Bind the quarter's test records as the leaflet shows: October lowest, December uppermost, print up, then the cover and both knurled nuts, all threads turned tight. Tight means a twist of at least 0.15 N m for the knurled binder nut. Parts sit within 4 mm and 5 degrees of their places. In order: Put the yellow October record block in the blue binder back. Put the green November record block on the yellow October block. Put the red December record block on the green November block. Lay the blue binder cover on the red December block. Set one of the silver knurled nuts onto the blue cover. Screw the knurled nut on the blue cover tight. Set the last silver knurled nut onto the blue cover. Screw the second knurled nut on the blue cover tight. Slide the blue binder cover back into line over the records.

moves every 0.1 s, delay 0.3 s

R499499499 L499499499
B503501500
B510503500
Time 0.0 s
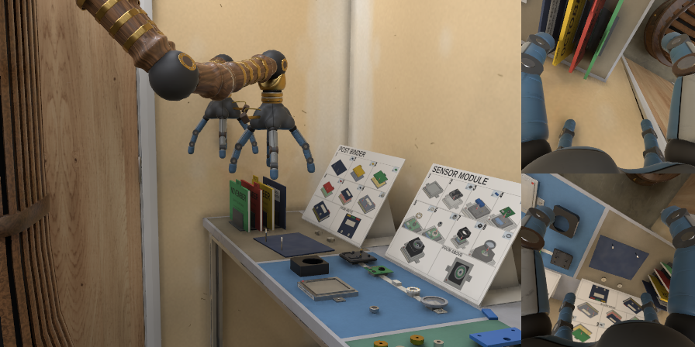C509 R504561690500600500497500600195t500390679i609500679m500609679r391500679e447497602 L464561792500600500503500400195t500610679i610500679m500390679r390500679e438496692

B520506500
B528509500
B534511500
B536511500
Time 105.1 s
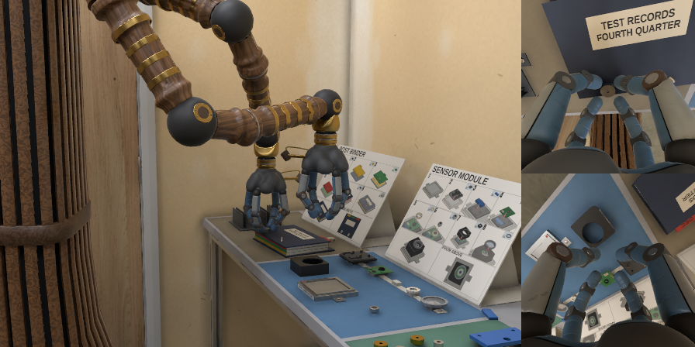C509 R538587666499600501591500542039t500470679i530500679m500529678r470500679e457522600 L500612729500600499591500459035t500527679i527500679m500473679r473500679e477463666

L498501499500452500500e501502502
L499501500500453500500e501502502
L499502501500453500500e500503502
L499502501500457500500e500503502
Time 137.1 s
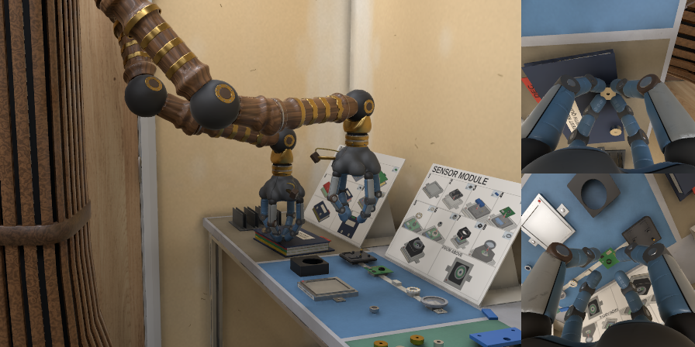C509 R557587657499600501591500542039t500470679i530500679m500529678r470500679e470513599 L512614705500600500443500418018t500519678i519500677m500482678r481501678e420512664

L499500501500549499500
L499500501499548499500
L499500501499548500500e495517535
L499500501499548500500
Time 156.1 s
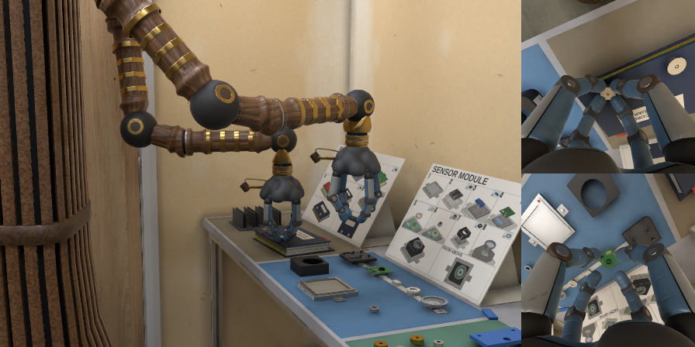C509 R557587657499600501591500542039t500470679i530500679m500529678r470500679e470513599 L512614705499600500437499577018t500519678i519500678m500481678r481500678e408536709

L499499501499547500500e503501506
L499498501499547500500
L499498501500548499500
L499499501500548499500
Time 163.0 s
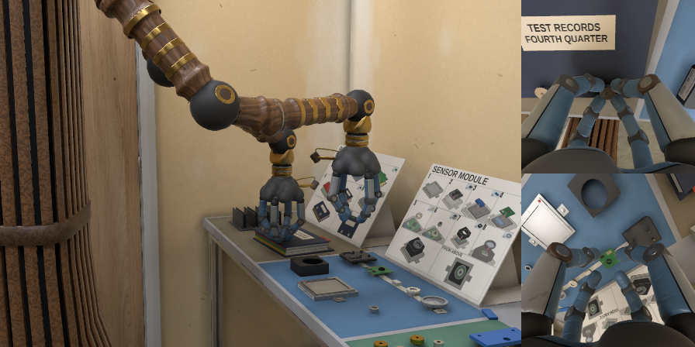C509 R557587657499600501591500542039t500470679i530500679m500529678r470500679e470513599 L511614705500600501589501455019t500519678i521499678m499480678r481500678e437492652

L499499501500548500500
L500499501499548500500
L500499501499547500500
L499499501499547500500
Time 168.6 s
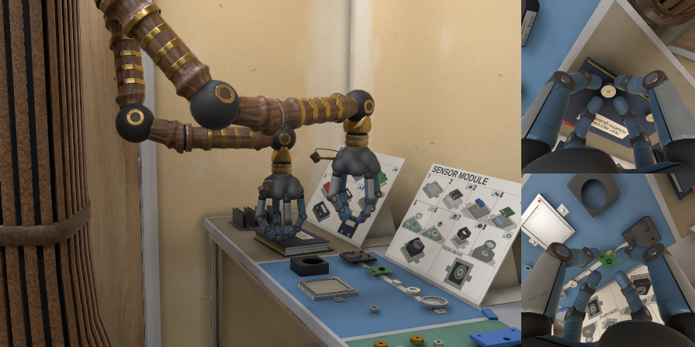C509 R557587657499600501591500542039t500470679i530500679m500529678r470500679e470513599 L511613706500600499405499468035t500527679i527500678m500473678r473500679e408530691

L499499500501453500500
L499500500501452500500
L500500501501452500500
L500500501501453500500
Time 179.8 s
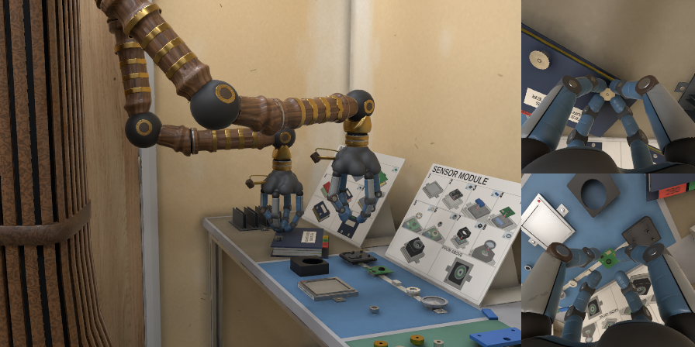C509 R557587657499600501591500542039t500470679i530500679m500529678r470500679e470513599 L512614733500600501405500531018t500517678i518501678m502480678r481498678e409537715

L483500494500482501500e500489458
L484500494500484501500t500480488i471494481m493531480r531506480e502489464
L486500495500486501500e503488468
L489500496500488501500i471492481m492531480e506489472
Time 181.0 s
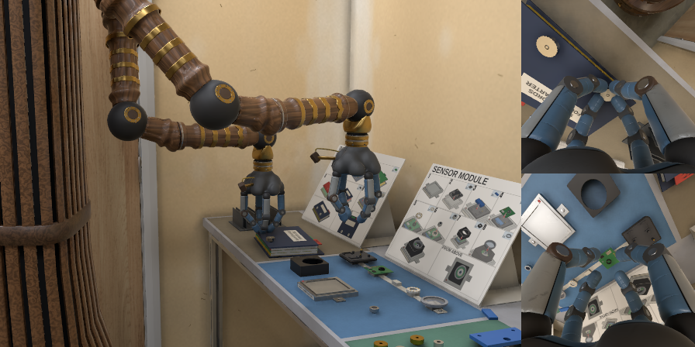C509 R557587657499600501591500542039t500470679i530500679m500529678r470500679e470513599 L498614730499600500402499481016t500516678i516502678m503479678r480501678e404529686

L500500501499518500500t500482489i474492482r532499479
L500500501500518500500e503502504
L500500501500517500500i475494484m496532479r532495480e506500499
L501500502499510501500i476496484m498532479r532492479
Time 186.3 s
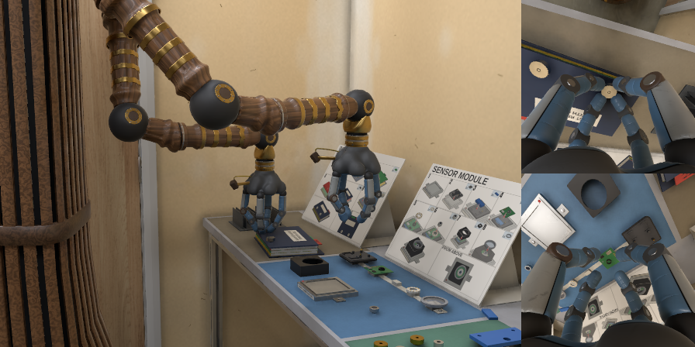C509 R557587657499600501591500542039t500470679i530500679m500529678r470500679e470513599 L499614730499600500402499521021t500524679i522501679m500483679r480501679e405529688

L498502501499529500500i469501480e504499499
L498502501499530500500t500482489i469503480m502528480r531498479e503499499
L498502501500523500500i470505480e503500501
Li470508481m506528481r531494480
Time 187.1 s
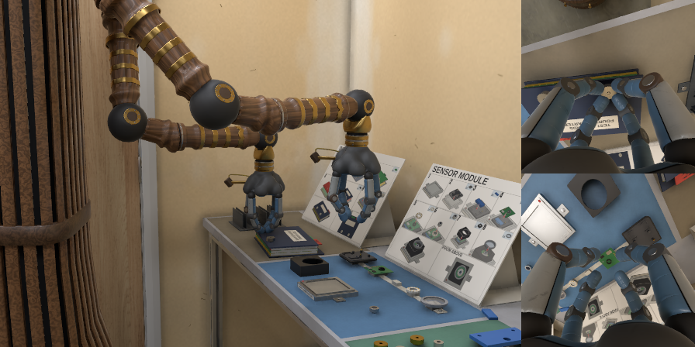C509 R557587657499600501591500542039t500470679i530500679m500529678r470500679e470513599 L499614730500600501424499565016t500521677i518495678m496485677r483505678e404530689

Li471512481m509528481r531490479
hold
hold
L499500501500500500500i470512480r532490479
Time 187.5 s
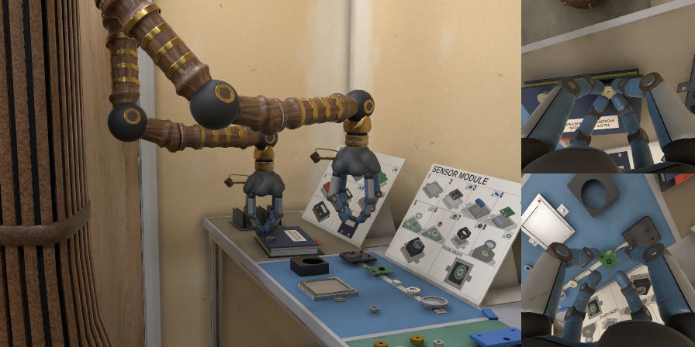C509 R557587657499600501591500542039t500470679i530500679m500529678r470500679e470513599 L499614730499600501424499565016t500521677i518496678m497485677r483504678e404530689

hold
hold
Lt499482489i469513479m508527481r531490478
Lt500488493i478505487m504519488r521496487
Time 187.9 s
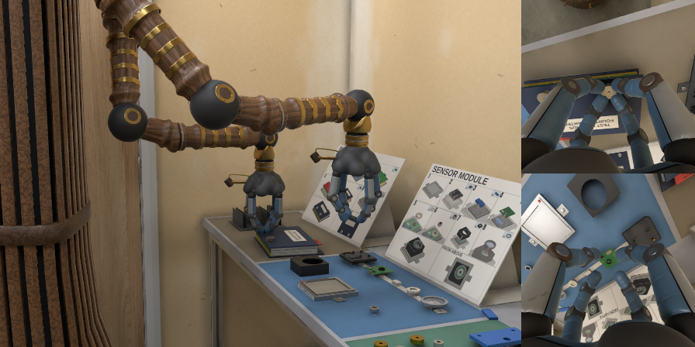C509 R557587657499600501591500542039t500470679i530500679m500529678r470500679e470513599 L499614730499600501423499564016t500521677i518497678m498485678r483502678e404529689

Lt500497499i495502498m501505498r505498498
Lt500501500i500499500m500499500r499500500
L498500500t500501500i501500500m500499500r499500500
Lt500502499i501500499m500499499r498500499
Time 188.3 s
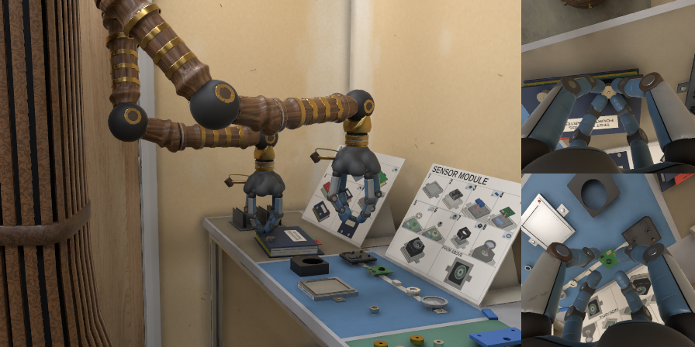C509 R557587657499600501591500542039t500470679i530500679m500529678r470500679e470513599 L499614730499600501423499564017t500521677i519498678m499485678r483502678e404529689

Lt500502499i502501499m500499499r498500499
Li502501500m501499499
hold
Lt500498501i502501501m501499500
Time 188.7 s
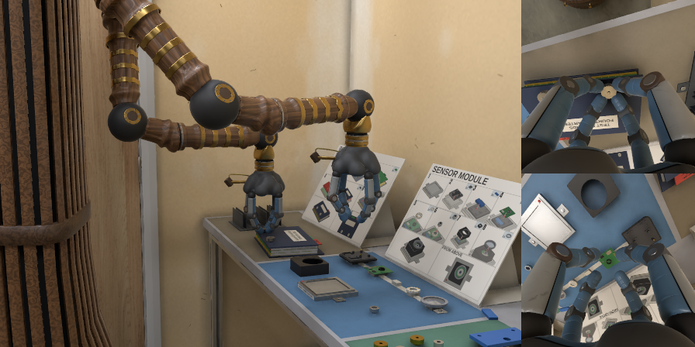C509 R557587657499600501591500542039t500470679i530500679m500529678r470500679e470513599 L499614730499600501424499565021t500523678i520497679m498482678r481502679e404529688

Lt500497500
hold
hold
L498501501t500503501i498503501m501501501r502498501
L497502502i497502501m501502501r503498501
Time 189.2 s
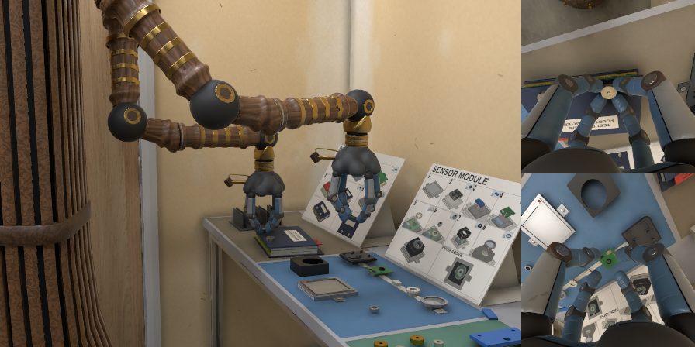C509 R557587657499600501591500542039t500470679i530500679m500529678r470500679e470513599 L499614730499600501424499565022t500523678i522498678m499481678r479502678e404529689

L497502502500501500500i497502501m501503501
Li500502500m501500500r501499500
L498503501500501501500t500492496i489502493m501511493r512499493
Lt500484492i477502486m501522486r523499486
Lt500480489i470502480m501530480r530499480
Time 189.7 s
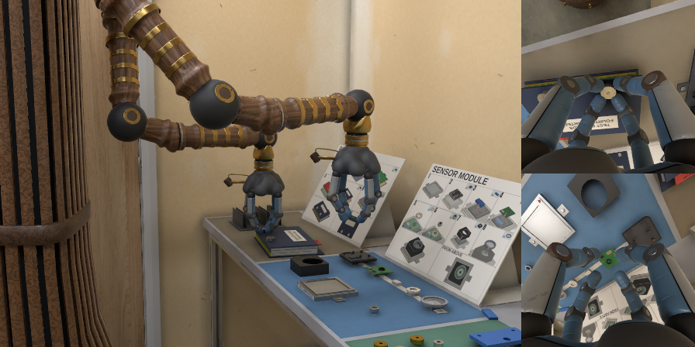C509 R557587657499600501591500542039t500470679i530500679m500529678r470500679e470513599 L498614730500600501424499565025t500525678i520498679m499481679r480501679e404529689

L497502501t500484491
L497502501500502500500m501528481
L497503501500506500500
L497503501500513500500r528498481e504500501
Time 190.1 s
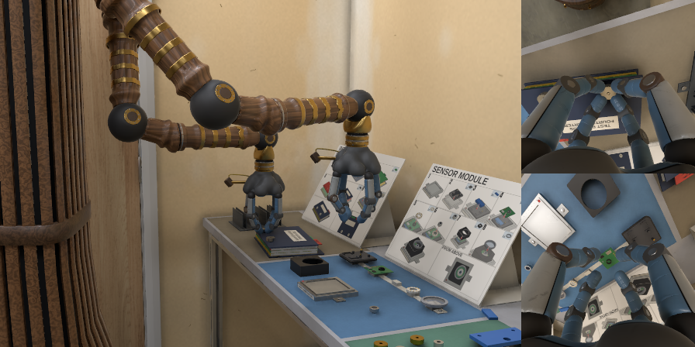C509 R558587657499600501591500542039t500470679i530500679m500529678r470500679e470513599 L499615730499600501425499566017t500520676i519498678m499483677r482501678e404530689

L498503502499519501500e505500500
L498503502500522501500e505500499
L498502501500523500500i472505482m505528482r528495482e502500501
L498502501500523500500i473507482m507528482r528493482e503499500
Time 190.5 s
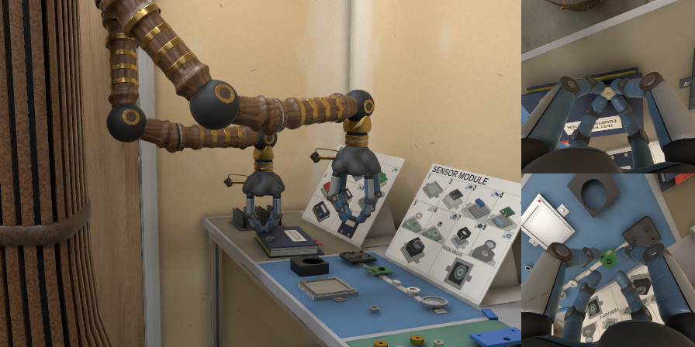C509 R557587657499600501591500542039t500470679i530500679m500529678r470500679e470513599 L498615730500600501432499573017t500520676i518497677m498483677r482503677e403530689

L498502502500522501500i473509482r528490482e503501502
L497502502500514501500i473511482m510526482r527488482
Li473513483r526486483
Li473515482m512526482r526485482
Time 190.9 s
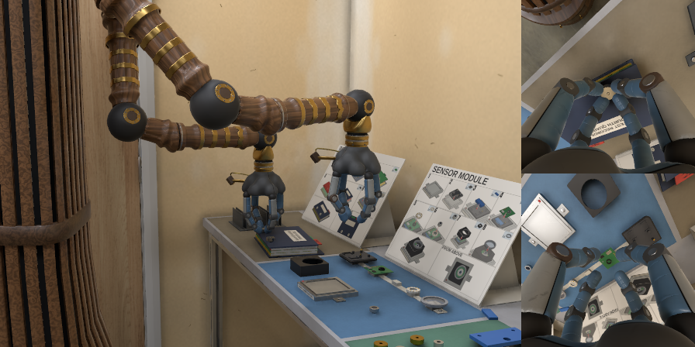C509 R557587657499600501591500542039t500470679i530500679m500529678r470500679e470513599 L499615730500600501459499591016t500520676i517493677m494484677r483507677e404529688

L497502501i473516482m513526482r526484482
L499499501500500500500i473517482r526483482
hold
Li472518481m513526482r526483482
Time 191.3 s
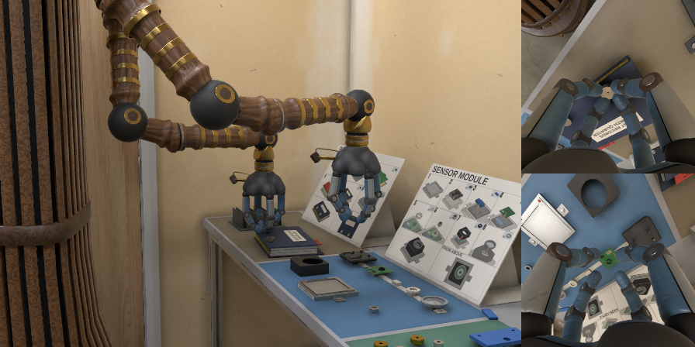C509 R557587657499600501591500542039t500470679i530500679m500529678r470500679e470513599 L499615730499600501470499595015t500519676i517492676m494485676r484508676e404530688

L498500501t499483489i472517481m513524483r524493484
L499499501500500500500t499482489m512524484r523496485
hold
Lt499481489m512523484r522497486
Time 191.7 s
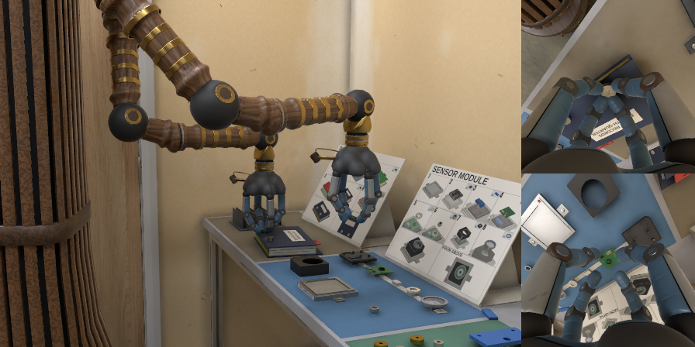C509 R557587657499600501591500542039t500470679i530500679m500529678r470500679e470513599 L499615730499600501469499595016t500521677i518494677m496486676r485496676e404530688

Lr521498486
L498500500t499482489i471513481m509522485r520499487
Lt500491496i486504493m504511494r510499495
Lt500500499i500500501m501499500r499500500
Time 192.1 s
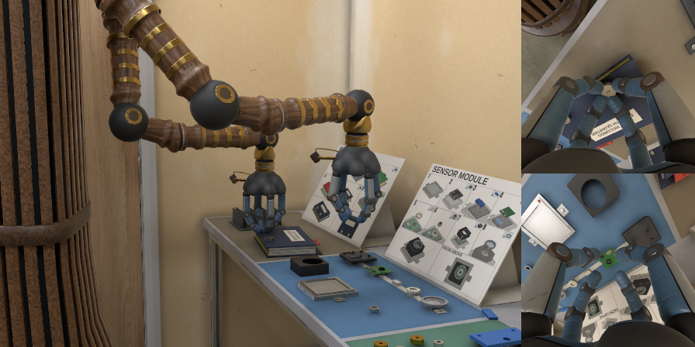C509 R557587657499600501591500542039t500470679i530500679m500529678r470500679e470513599 L499615730499600501469499595016t500522677i519496677m498486676r486496676e405529688

Lt500501500i501500500m501498500r499500500
Lt500501500i502501500r499500500
Lm501500499r500500499
hold
hold
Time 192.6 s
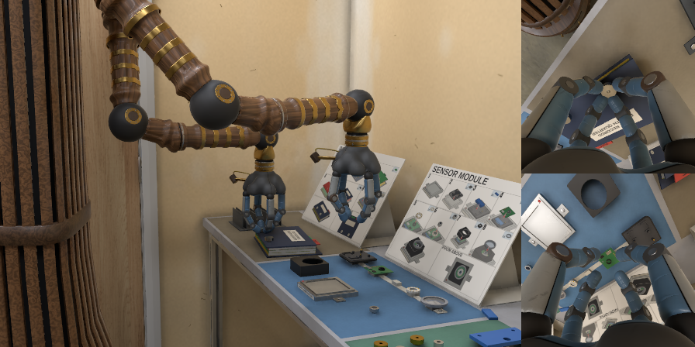C509 R557587657499600501591500542039t500470679i530500679m500529678r470500679e470513599 L499614730499600501469499595019t500523677i520495678m497484677r484497677e404529688

Lt500500499i500501500m500501500r501499499
L498498501t500507500i509502501m501493501r493500500
L497495501500501499500t500514500i516504501m502482501r482502501
L498487502t500513501i515505501m502481501r481503502
L499477502t500505502i508503501m501488502r488503503
L499466503t500499501i502501501
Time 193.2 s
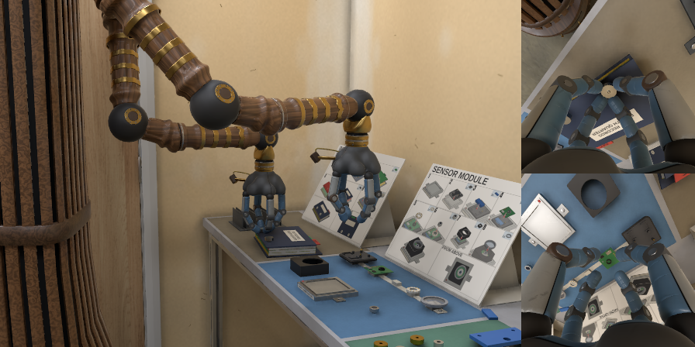C509 R557587657499600501591500542039t500470679i530500679m500529678r470500679e470513599 L498614730499600501469499595024t500526677i522496678m498482677r482496676e404529688

L498458503e511491483
L493454502i499500500e512486475
L488455499e512480467
L482462497e511475461
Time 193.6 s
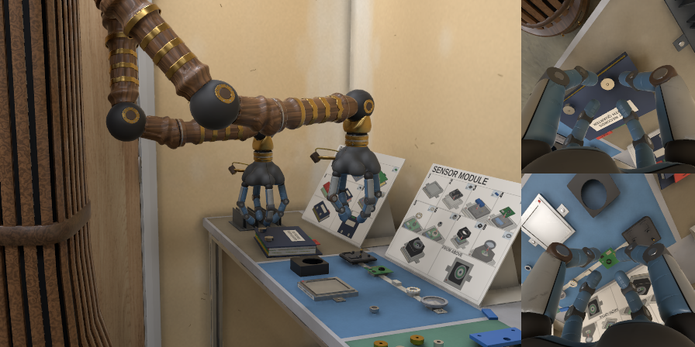C509 R557587657499600501591500542039t500470679i530500679m500529678r470500679e470513599 L498605731500600501470499595052t500536679i536500679m499465679r465499679e403529687

L480470497e506478468
L482480498e502486480
L486489499e502490487
L493496500e503495493
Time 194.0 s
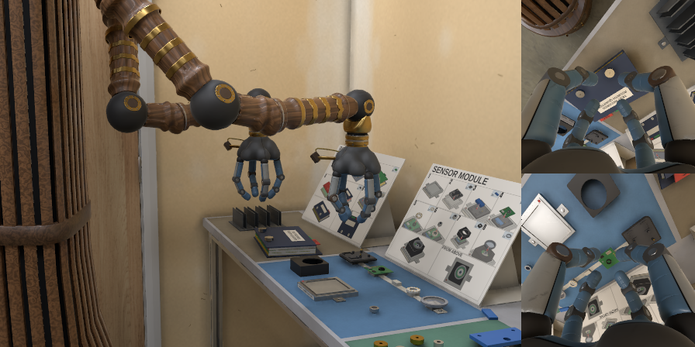C509 R557587657499600501591500542039t500470679i530500679m500529678r470500679e470513599 L494586731500600501470500595050t500535679i535500679m499465679r465500679e407520672

Le504499499
L499500501
hold
hold
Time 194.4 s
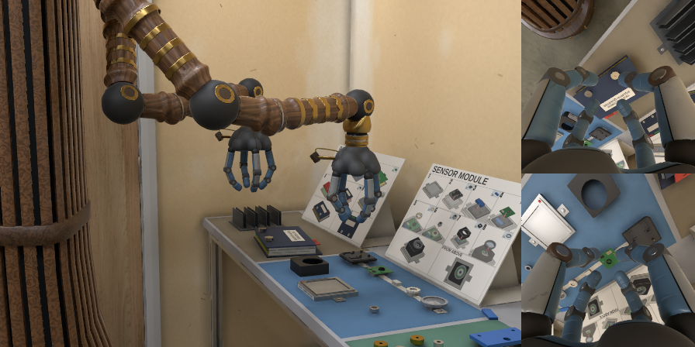C509 R557587657499600501591500542039t500470679i530500679m500529678r470500679e470513599 L488581730500600501470499595050t500535679i535500679m499465679r465500679e406515665

hold
hold
hold
hold
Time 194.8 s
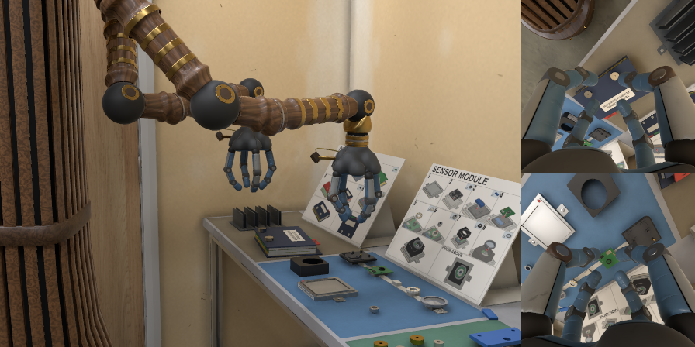C509 R558587657499600501591500542039t500470679i530500679m500529678r470500679e470513599 L488581730500600501470499595050t500535679i535500679m499465679r465500679e406515665

hold
hold
hold
hold
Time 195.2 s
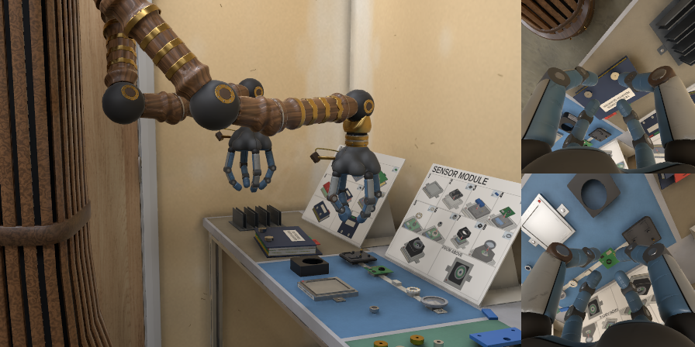C509 R557587657499600501591500542039t500470679i530500679m500529678r470500679e470513599 L488581730500600501470499595050t500535679i535500679m499465679r465500679e406515665

hold
hold
hold
hold
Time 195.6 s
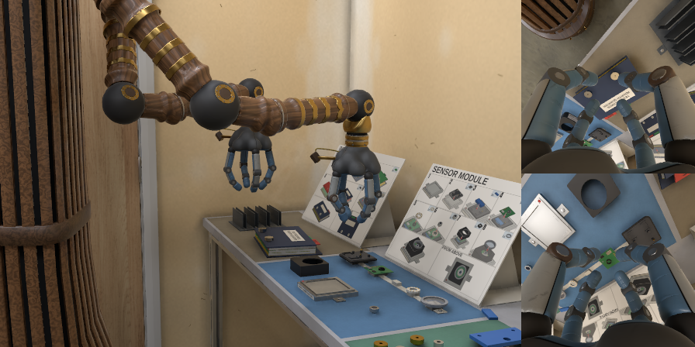C509 R557587657499600501591500542039t500470679i530500679m500529678r470500679e470513599 L488581730500600501470499595050t500535679i535500679m499465679r465500679e406515665

done
